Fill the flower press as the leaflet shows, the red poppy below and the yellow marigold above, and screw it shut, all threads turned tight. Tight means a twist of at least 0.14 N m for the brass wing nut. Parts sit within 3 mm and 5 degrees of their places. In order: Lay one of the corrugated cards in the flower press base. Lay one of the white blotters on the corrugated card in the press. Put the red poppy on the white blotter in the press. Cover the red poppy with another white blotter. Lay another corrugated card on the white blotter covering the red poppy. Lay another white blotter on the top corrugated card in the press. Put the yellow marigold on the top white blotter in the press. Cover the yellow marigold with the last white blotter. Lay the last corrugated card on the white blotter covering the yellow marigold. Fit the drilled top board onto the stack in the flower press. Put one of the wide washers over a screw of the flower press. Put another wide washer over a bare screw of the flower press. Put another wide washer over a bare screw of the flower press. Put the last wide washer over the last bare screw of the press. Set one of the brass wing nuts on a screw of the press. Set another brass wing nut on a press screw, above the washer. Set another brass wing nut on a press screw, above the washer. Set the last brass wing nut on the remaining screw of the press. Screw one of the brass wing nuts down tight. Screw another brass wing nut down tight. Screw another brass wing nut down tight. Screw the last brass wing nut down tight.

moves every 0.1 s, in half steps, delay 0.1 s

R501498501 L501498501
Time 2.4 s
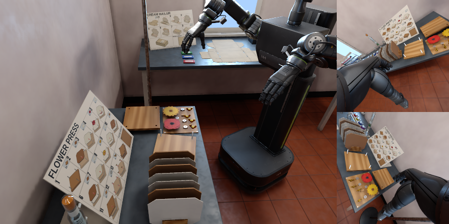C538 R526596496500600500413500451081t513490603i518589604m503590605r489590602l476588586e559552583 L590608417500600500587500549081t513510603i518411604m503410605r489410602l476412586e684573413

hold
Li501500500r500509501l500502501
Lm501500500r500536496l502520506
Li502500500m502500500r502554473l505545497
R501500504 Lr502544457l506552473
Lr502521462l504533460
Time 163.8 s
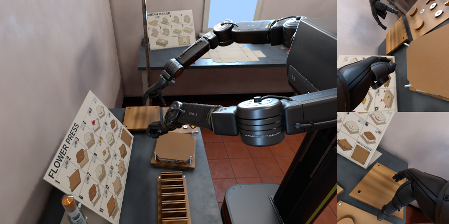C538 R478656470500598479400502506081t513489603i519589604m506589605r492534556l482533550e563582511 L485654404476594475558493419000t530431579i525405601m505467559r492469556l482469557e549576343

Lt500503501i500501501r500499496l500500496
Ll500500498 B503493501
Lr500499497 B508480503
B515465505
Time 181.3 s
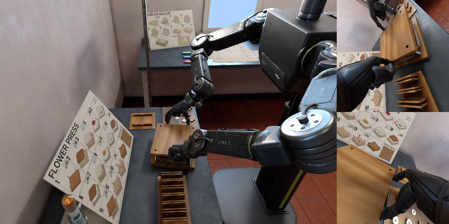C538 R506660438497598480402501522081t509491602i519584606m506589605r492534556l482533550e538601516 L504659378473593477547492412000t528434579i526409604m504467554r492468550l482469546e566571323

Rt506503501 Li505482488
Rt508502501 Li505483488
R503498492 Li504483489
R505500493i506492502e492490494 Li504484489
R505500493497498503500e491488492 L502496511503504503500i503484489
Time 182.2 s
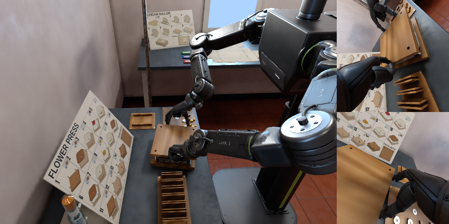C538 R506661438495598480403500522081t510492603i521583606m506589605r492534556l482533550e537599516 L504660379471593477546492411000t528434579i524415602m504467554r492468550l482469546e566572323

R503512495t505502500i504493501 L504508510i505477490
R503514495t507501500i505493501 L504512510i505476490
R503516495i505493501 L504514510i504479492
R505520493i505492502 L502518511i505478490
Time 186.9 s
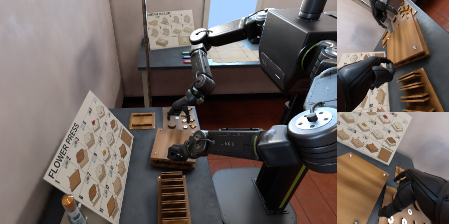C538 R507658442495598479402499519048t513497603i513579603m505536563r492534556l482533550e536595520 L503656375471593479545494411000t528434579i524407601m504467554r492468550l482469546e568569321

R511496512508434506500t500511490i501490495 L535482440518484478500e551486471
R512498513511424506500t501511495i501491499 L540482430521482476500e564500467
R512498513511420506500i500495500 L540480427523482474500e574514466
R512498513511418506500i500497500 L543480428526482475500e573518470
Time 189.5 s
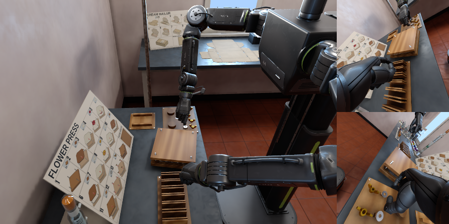C538 R516670453500600500479500402018t513518591i514561592m505537563r492534556l482533550e531569522 L516651353500600500561500421000t528434579i524407601m504467554r492468550l482469546e589570312

R501538501
R501544501t500503500i500497500
R503540500t501505500i501495500
R501530501
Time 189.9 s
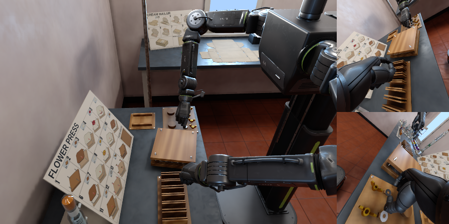C538 R516676452500600500479500402016t514520591i514559592m505537563r492534556l482533550e531574521 L516651353500600500561500421000t528434579i524407601m504467554r492468550l482469546e589570312

R501518501i501495500
Rt500502500i500495500
Ri500495500
Rt500502500i500495500
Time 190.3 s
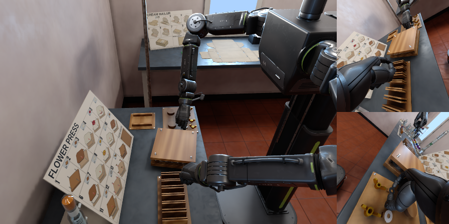C538 R516679452500600500479500402008t514524591i515553592m505537563r492534556l482533550e532578521 L516651353500600500561500421000t528434579i524407601m504467554r492468550l482469546e589570312

Rt500503500i500495500
Rt500500499i500499499
Rt501503498i501497498m500500498r500500498l500500499
Rm500500497l500500498
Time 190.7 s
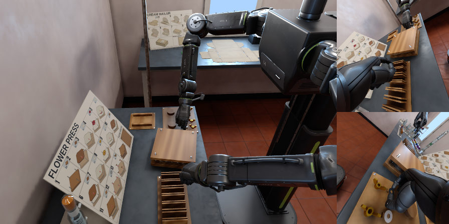C538 R516679452500600500479500402007t514524591i515550592m505537563r492534555l482533550e532578521 L516651353500600500561500421000t528434579i524407601m504467554r492468550l482469546e589570312

Rt501504498i501496498r500500497
Rt500504499m500500497l500500498
Rm500500497r500500498l500500498
Rr500500498
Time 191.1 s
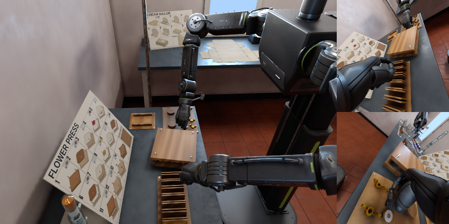C538 R516679452500600500479500402006t515525590i515551591m505537559r492534552l482533547e532578521 L516651353500600500561500421000t528434579i524407601m504467554r492468550l482469546e589570312

Rm500500497r500500498l501501498
R501494501
R501484501m500500498r499501498l500501498
R499464496
R494440487
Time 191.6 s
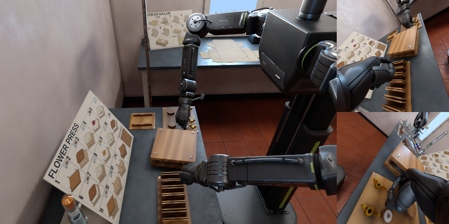C538 R516678452500600500479500402006t515525591i515551591m505537556r492534550l482534545e532577521 L516651353500600500561500421000t528434579i524407601m504467554r492468550l482469546e589570312

R483416472500502500500
R474402456500504500500t500504498m500501499r500501499
R460408434500508500500
R447426416500516500500
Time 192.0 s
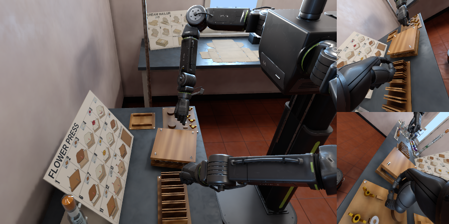C538 R514667449500600500478500402006t515525591i515551591m505537555r491535549l482534544e530567518 L516651353500600500561500421000t528434579i524407601m504467554r492468550l482469546e589570312

R433452394500522500500
R423474376500528500500
R416488366500532500500
R418496365499534501500
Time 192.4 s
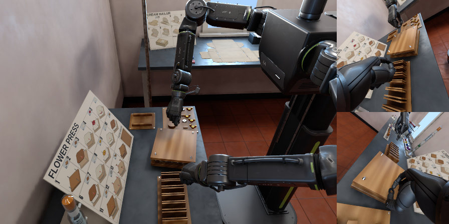C538 R504658434500600500469500405007t515525591i515551591m505538554r491535548l482534544e526558503 L516651353500600500561500421000t528434579i524407601m504467554r492468550l482469546e589570312

R431500382499528501500
R446502406497522503500e509522393 Le494500500
R455504425498516504500e508540434 Le496502501
R461508435499514501500e500570470
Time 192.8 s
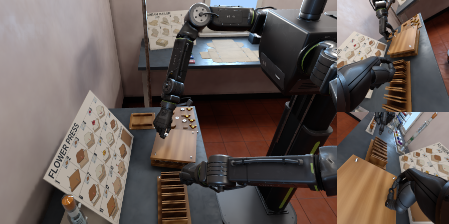C538 R492658415501600500454501411007t515525591i515551591m505538554r491535548l482534544e526558479 L516651353500600500561500421000t528434579i524407601m504467554r492468550l482469546e589570312

R461516438499512501500e501594486
R464524441e505612488
R469526453e511602485
R478524469500504500500e514580485
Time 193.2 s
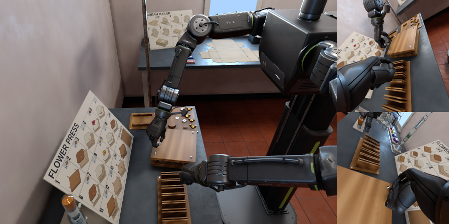C538 R486660404500600500448500414007t515525591i515551591m505538554r491535548l482534544e526570475 L516651353500600500561500421000t528434579i524407601m504467554r492468550l482469546e589570312

R488518487
hold
hold
hold
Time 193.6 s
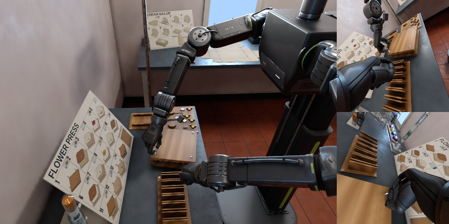C538 R482663399500600500447500415007t515525591i515551591m505538554r491535548l482534544e528579473 L516651353500600500561500421000t528434579i524407601m504467554r492468550l482469546e589570312

hold
hold
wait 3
R505498503
hold
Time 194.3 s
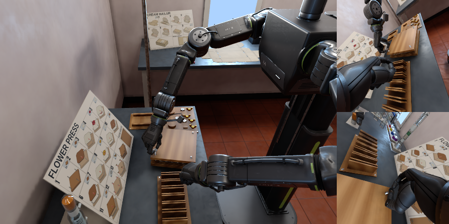C538 R482663399500600500447500415007t515525591i515551591m505538554r491535548l482534544e528580473 L516651353500600500561500421000t528434579i524407601m504467554r492468550l482469546e589570312

R505496503
hold
hold
hold
